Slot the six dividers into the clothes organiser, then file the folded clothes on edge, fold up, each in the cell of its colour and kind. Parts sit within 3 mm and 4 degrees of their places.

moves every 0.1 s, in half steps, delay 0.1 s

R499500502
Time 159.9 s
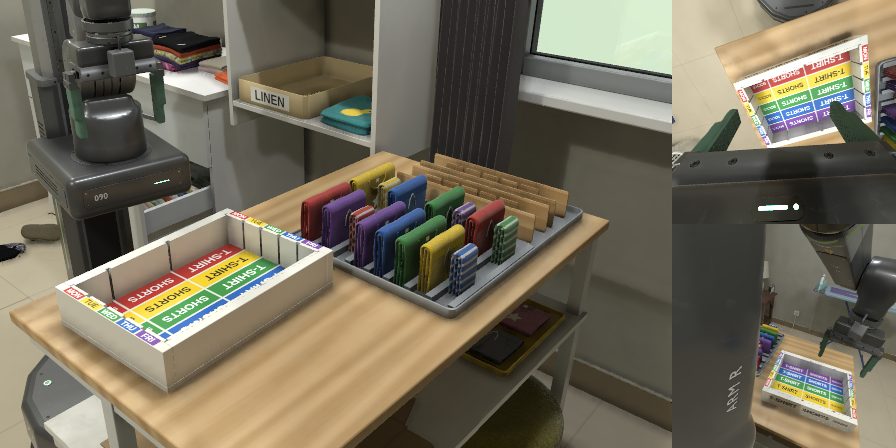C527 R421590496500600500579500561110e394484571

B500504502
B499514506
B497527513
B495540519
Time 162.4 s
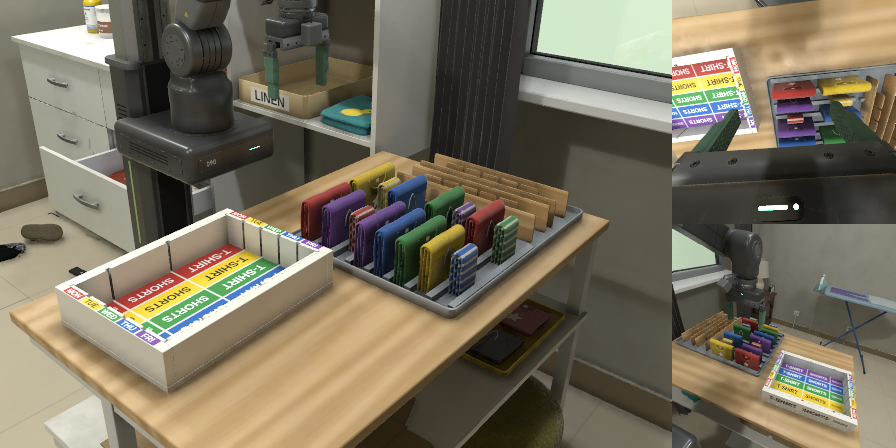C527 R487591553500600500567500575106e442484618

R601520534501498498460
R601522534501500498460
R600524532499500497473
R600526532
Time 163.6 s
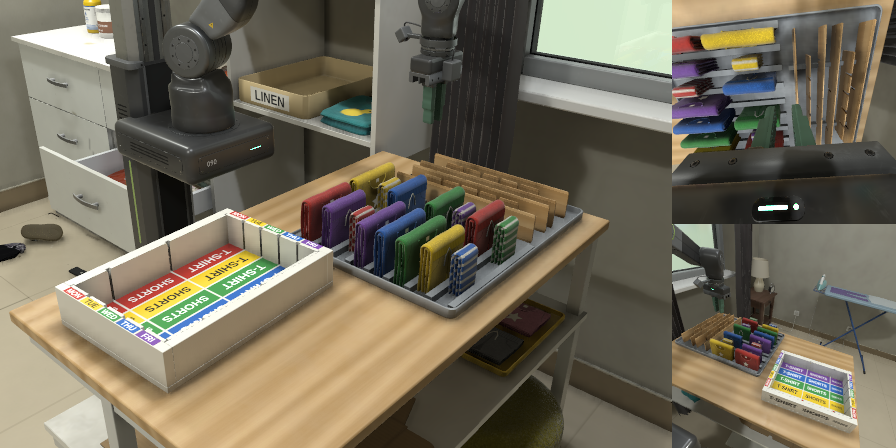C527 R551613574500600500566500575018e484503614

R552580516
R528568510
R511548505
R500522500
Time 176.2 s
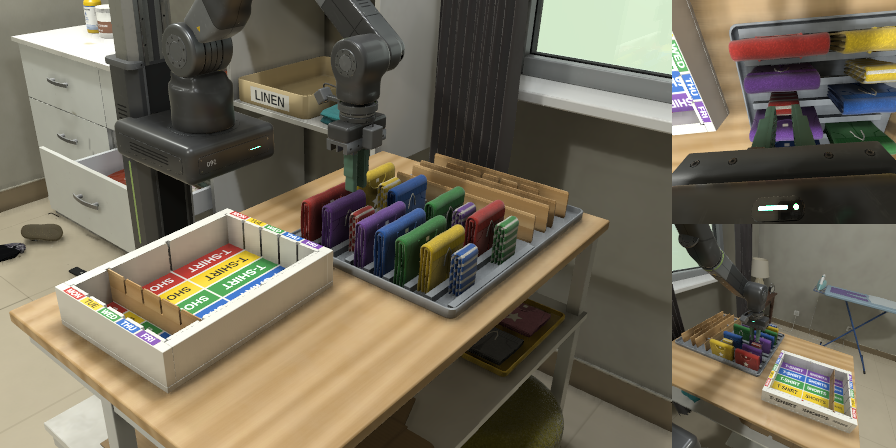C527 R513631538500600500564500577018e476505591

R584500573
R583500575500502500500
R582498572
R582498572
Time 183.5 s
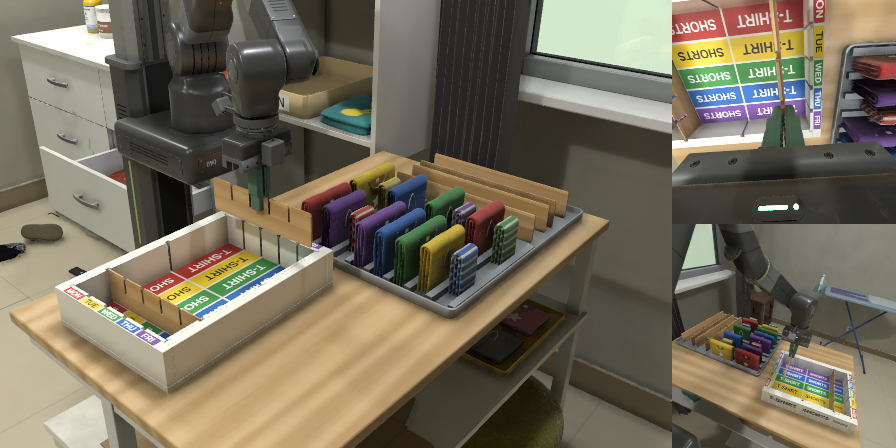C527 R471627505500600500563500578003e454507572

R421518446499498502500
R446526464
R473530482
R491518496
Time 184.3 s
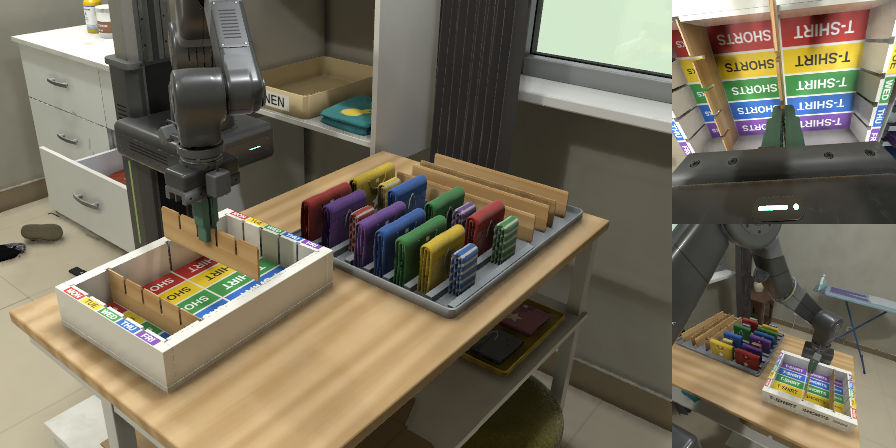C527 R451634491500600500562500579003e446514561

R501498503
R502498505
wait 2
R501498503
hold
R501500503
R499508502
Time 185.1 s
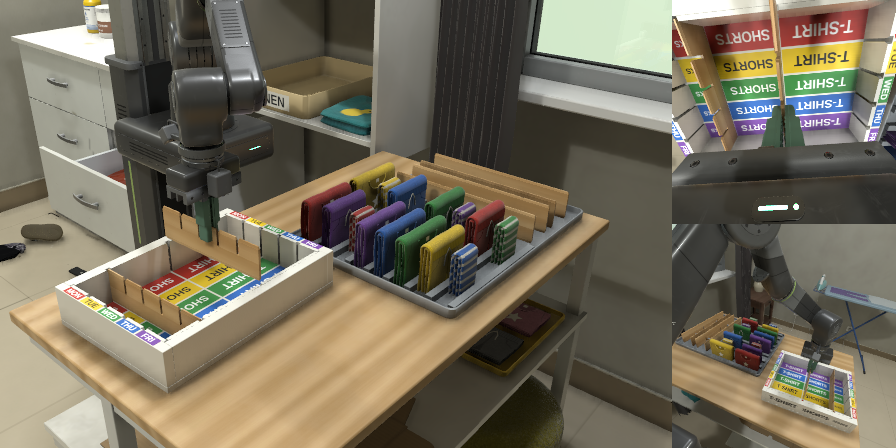C527 R451634491500600500562500579003e447514561

R499512502
R499514502
R498512504
hold
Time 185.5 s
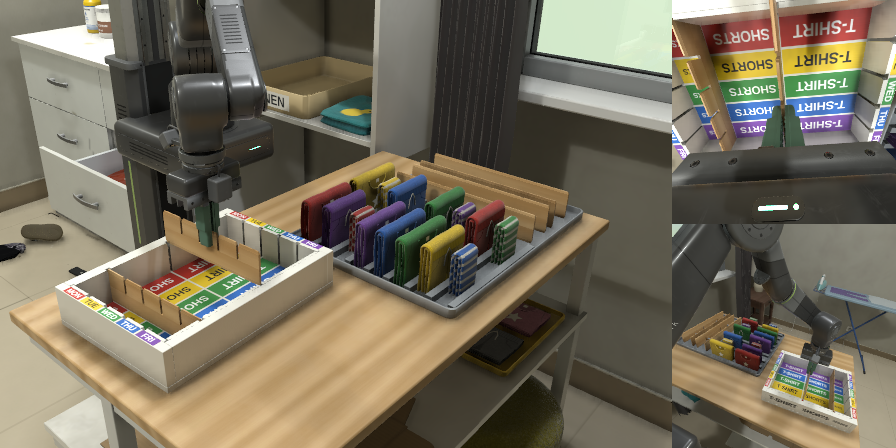C527 R451636491500600500562500579003e447515560

hold
hold
R501514503
R501532503
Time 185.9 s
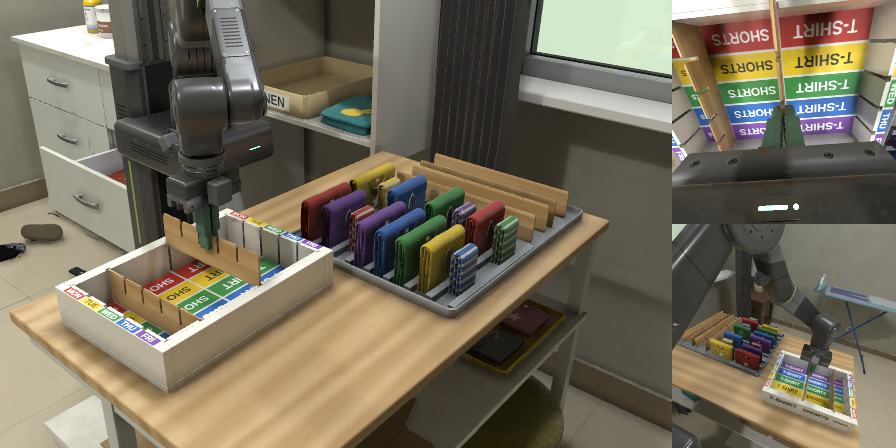C527 R451637491500600500562500579003e447515559

R501546503
R499550502
R499542502
R501528503500500500515
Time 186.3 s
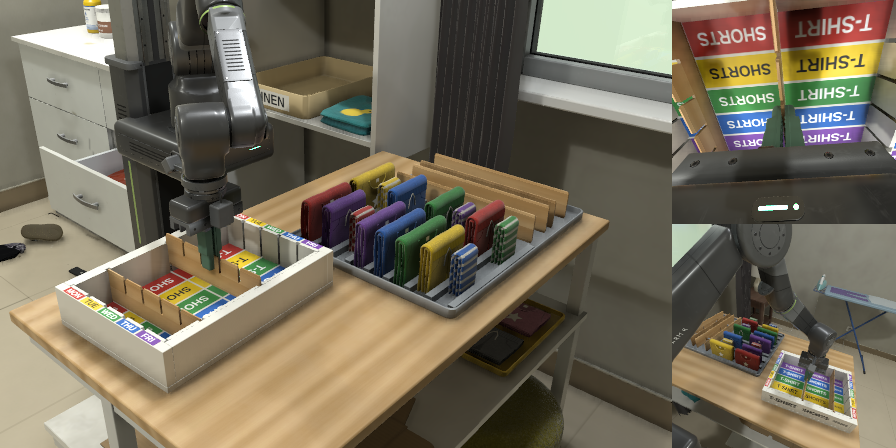C527 R451648491500600500562500579003e448521555

R501512503
hold
R499500502
hold
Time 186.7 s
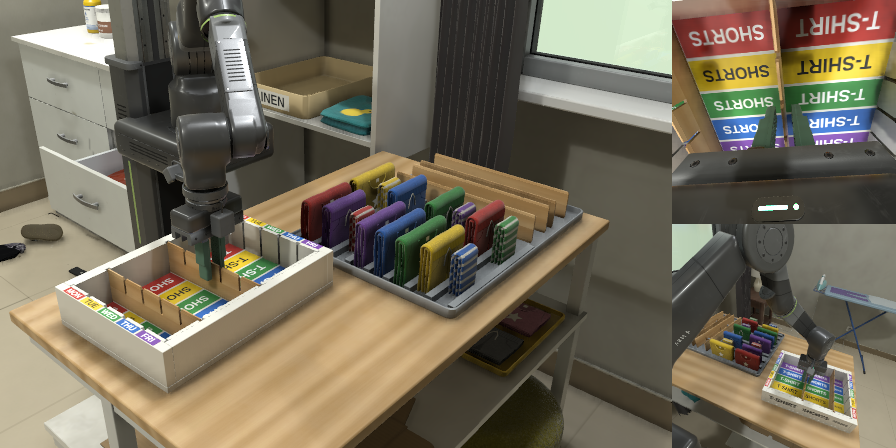C527 R451651491500600500562500579018e449523553

hold
hold
R501480503
R502458505
R512436514
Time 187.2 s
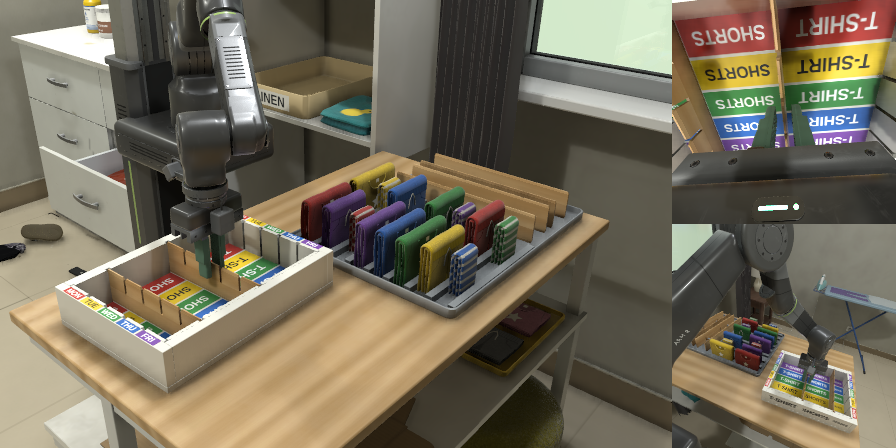C527 R452648491500600500562500579018e449522554

R526424526
R548432545
R564452560500502500500
R573472568
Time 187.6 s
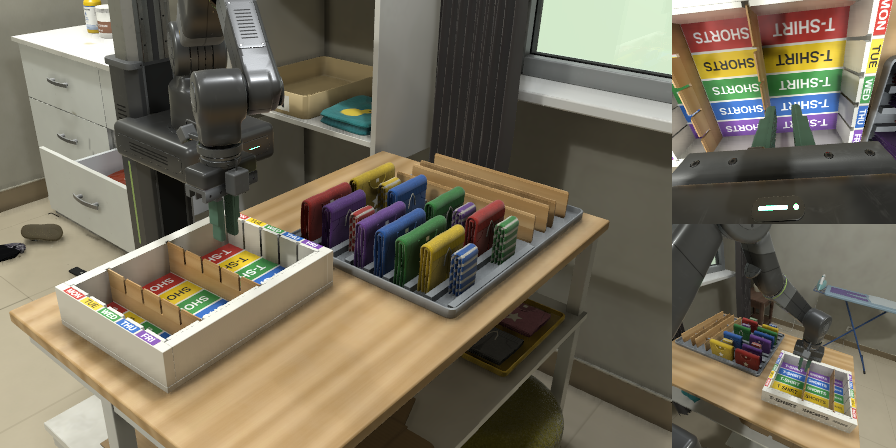C527 R459634498500600500562500578018e450513563

R576482572
R576490572
R576496572501502498500
R576498572
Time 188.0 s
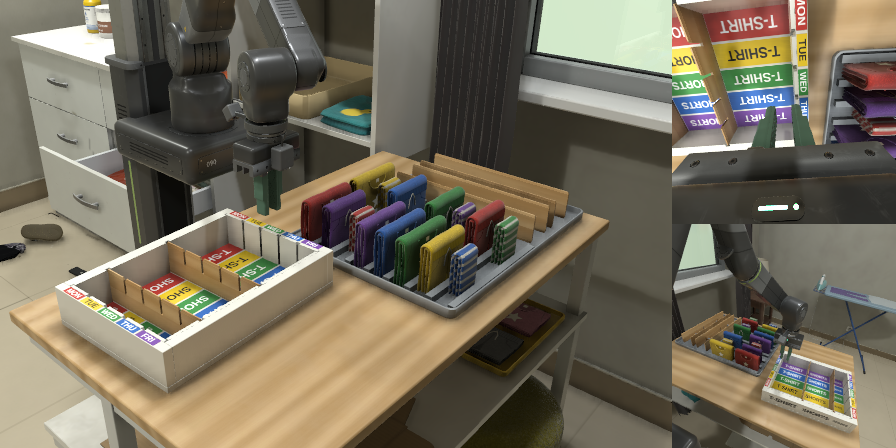C527 R476631513500600500563500578018e457506575

R576498572
R578498572
R578498572500502500500
R576498572
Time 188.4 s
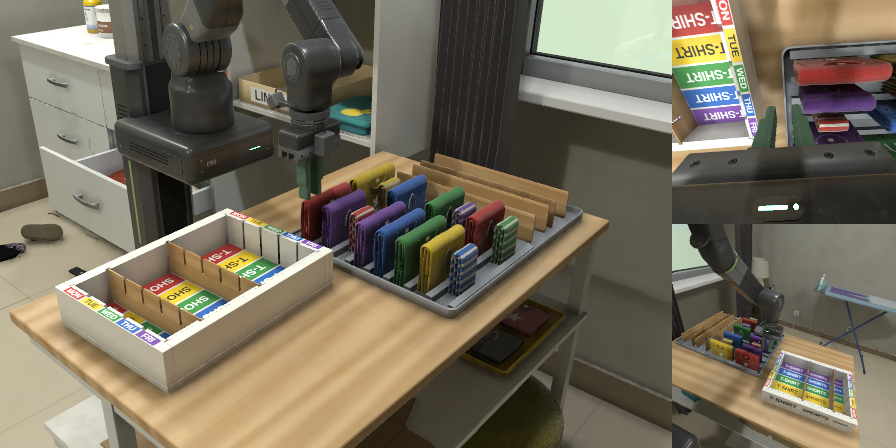C527 R492631529500600500563500577018e465503584

R576498572
R576500572
R576500572501502498500
R575498569
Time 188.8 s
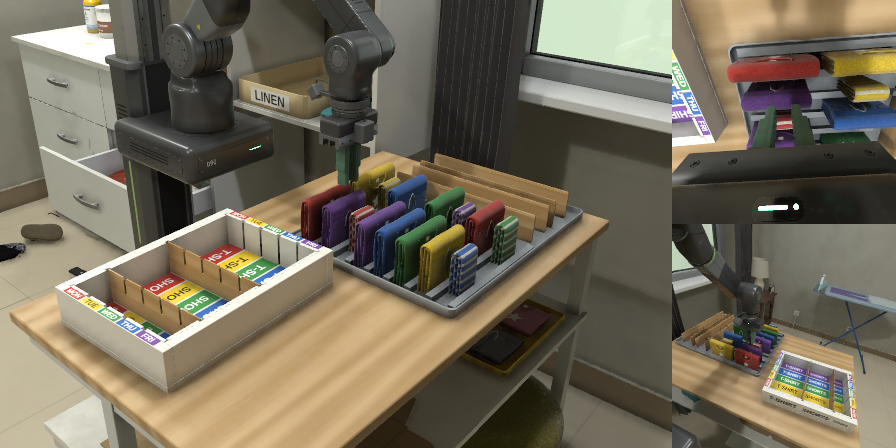C527 R509631545499600500564501577018e473503593

R575498569
R576498572
R576500572
R577500570500502500500
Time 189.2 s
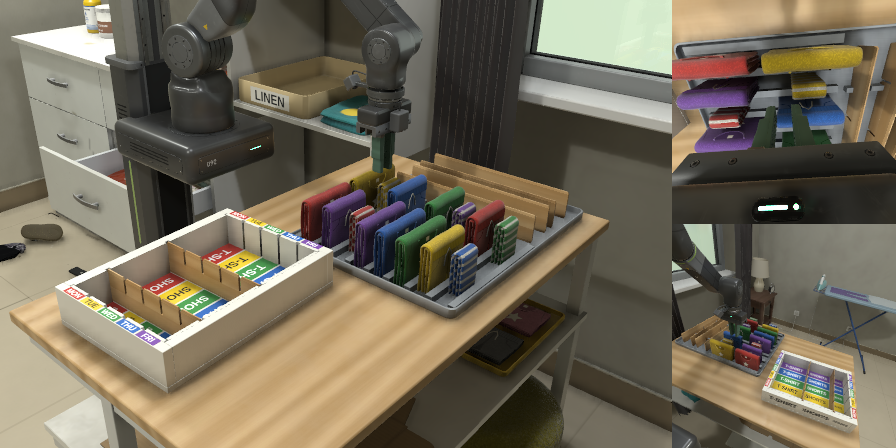C527 R526631560500600500565500576018e480503602

R575500569
R573500568
R567502566501500498500
R552504551
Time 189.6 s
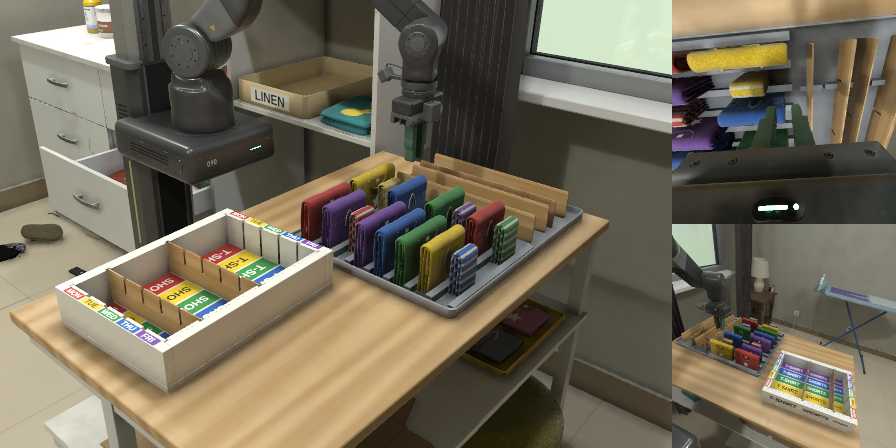C527 R543631576499600499565501576018e488506611

R534504532
R515502515
hold
hold
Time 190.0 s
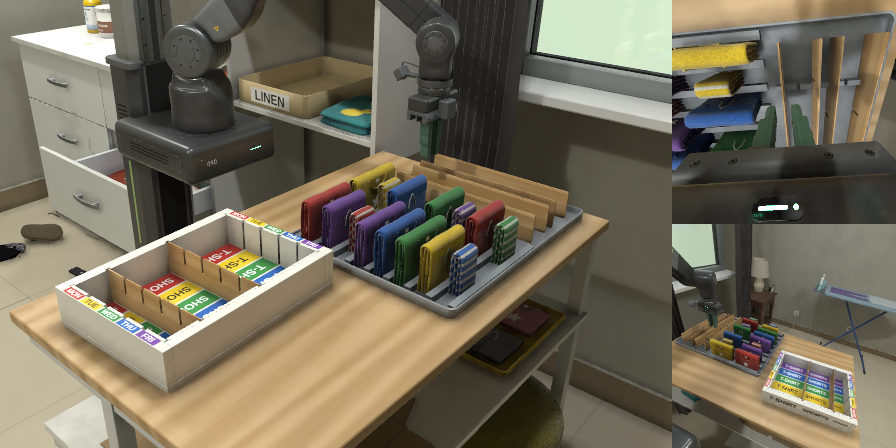C527 R549632582500600500565500576018e492508615

hold
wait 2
R496498498
R494498498
hold
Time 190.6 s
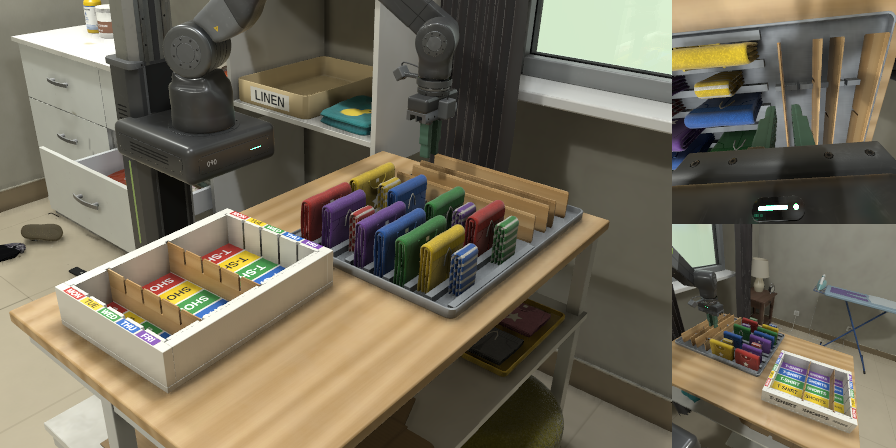C527 R549632582500600500565500576018e492508615

hold
hold
R511502489
R525506476
R541514461
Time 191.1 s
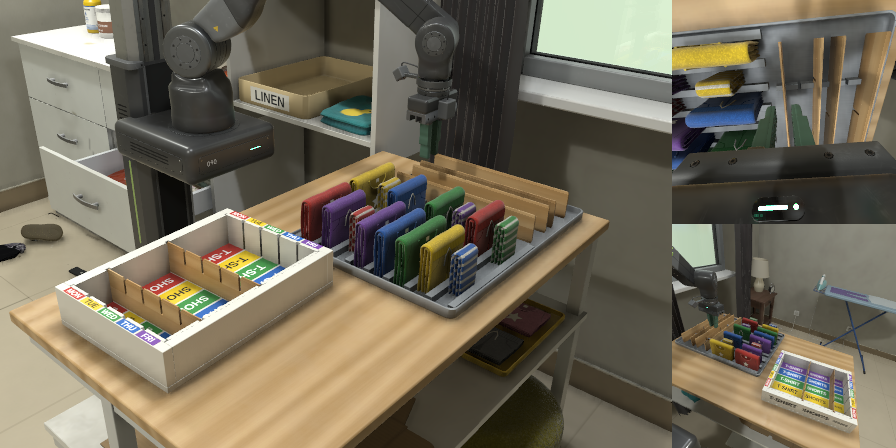C527 R550632581500600500565500576018e493509614

R551522452
R554534451
R547546457
R530558471
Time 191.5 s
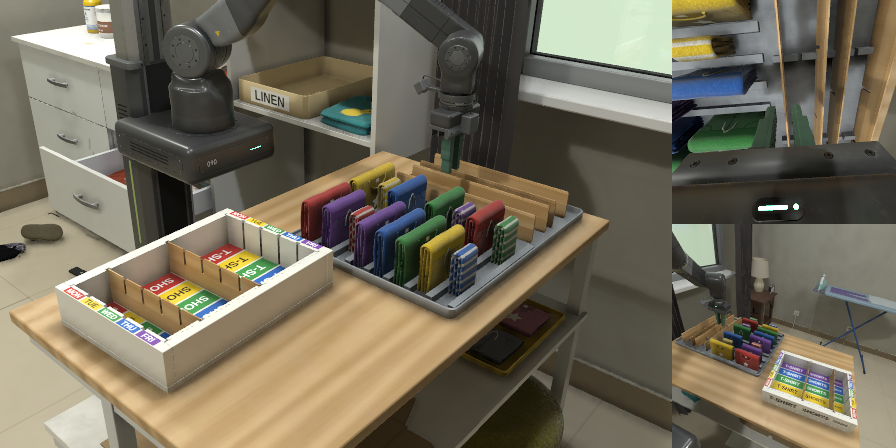C527 R561638571500600500565500576018e501519608

R513562486
R502548496
R498530499
R497514501
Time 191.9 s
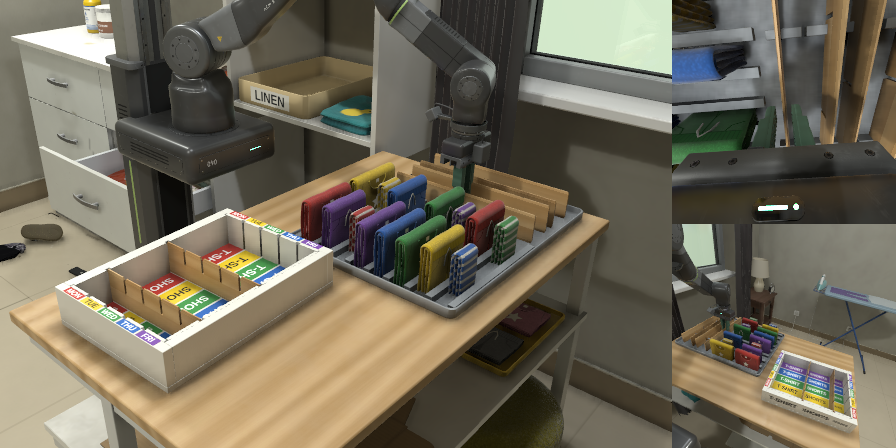C527 R565650567500600500565500576018e508529605

hold
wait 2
R498498499500500500482
hold
hold
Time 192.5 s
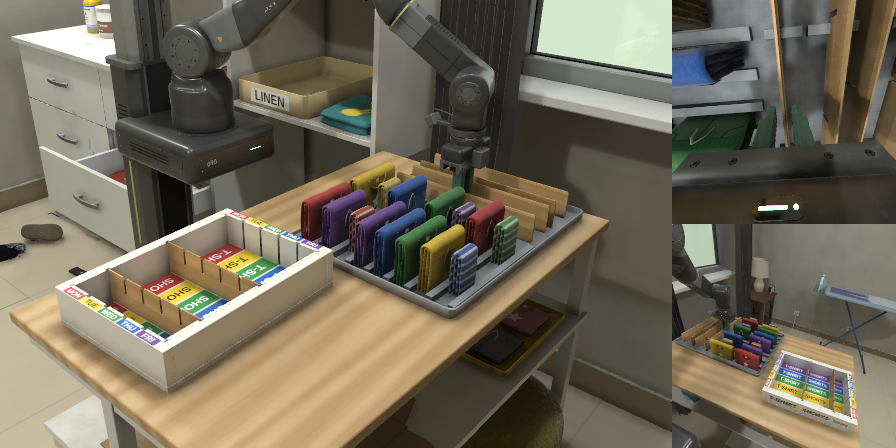C527 R565652567500600500565500576018e509530605

hold
hold
hold
hold
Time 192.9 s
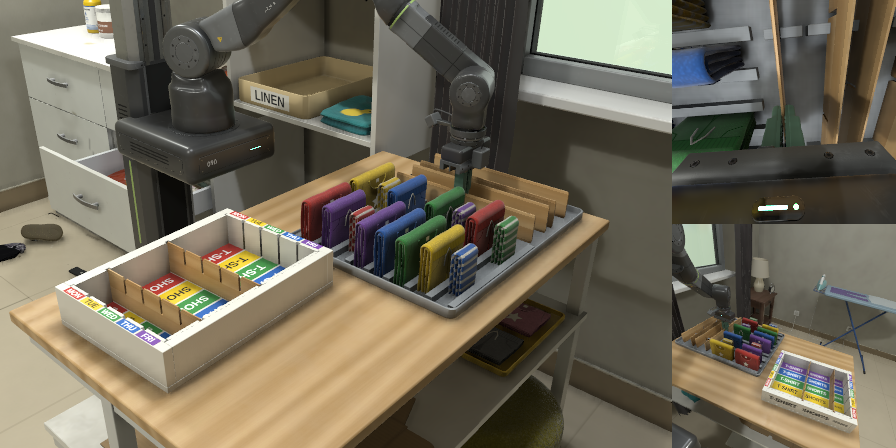C527 R565652567500600500565500576003e509530604

hold
R497480501
R497458501
R498428499
R494408498500502500500
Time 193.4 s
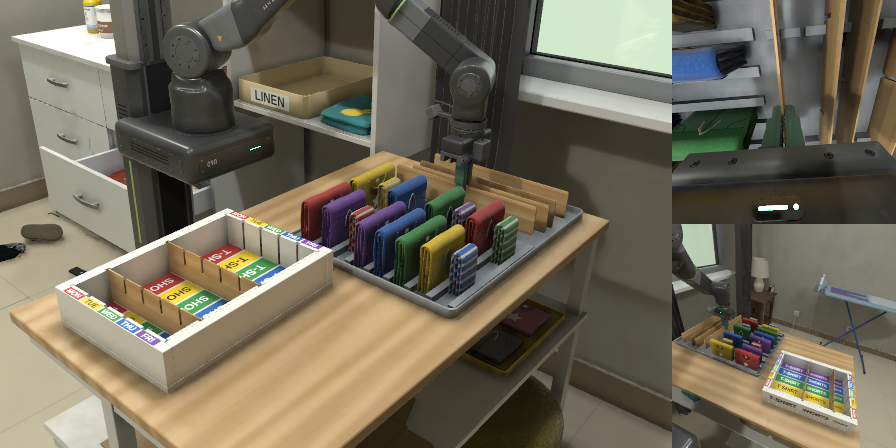C527 R565646567500600500565500576003e507527605

R485402489500504500500
R472412479500508500500
R450438459500516500500
R431464442500522500500
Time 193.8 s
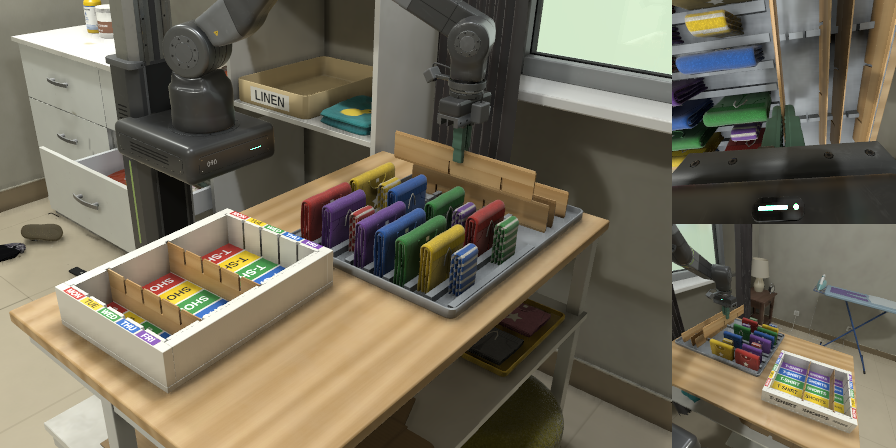C527 R561627564500600500569500572003e498517606

R420482433500524500500
R418490432500526500500
R418496432500530500500
R418498432500534500500
